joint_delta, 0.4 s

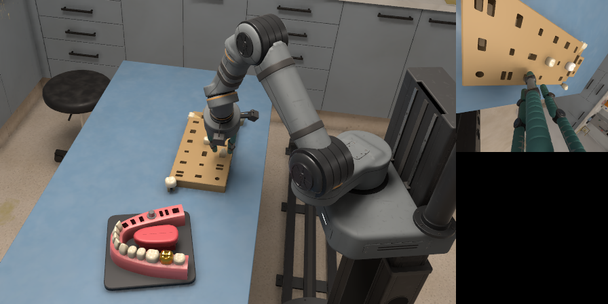R joints -35 94 41 116 -83 21 -36, 332 -324 928, -10 -42 -90, 74 -64 21, 38. Torso joints 826. Base. Camera 505 818 1869, -13 -76 -64, -99 12 5

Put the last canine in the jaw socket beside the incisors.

R899149411621948442063500 T498 B500500500
